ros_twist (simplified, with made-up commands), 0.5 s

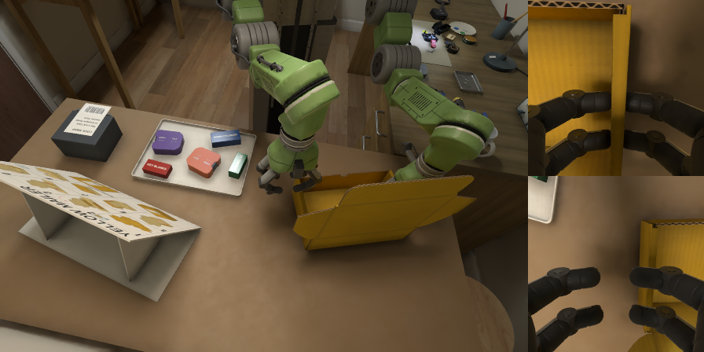R 515 -162 127, -1 0 -100, 4 100 0, 22, tips 19 -19 131, 18 19 130, -18 19 130, -18 -19 131. L 557 127 43, 0 0 -100, 4 100 0, 5, tips 18 11 130, 18 -9 130, -18 -10 130, -18 11 130. Base. Camera 827 -297 642, -55 15 -82, 18 98 6

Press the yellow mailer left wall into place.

right_twist: {linear: {x: -0.011, y: 0.002, z: 0.006}, angular: {x: 0.00, y: -0.01, z: 0.00}}
right_gripper: {position: 0.022}
right_thumb: {thumb_x: 0.000, thumb_y: 0.000, thumb_z: 0.000}
right_index: {index_x: 0.000, index_y: 0.000, index_z: 0.000}
right_middle: {middle_x: 0.000, middle_y: 0.000, middle_z: 0.000}
right_ring: {ring_x: 0.000, ring_y: 0.000, ring_z: 0.000}
left_twist: {linear: {x: -0.010, y: 0.002, z: 0.006}, angular: {x: 0.00, y: -0.01, z: 0.00}}
left_gripper: {position: 0.000}
left_thumb: {thumb_x: 0.000, thumb_y: 0.000, thumb_z: 0.000}
left_index: {index_x: 0.000, index_y: 0.000, index_z: 0.000}
left_middle: {middle_x: 0.000, middle_y: 0.000, middle_z: 0.000}
left_ring: {ring_x: 0.000, ring_y: 0.000, ring_z: 0.000}
cmd_vel: {linear: {x: -0.113, y: 0.047}, angular: {z: -0.306}}
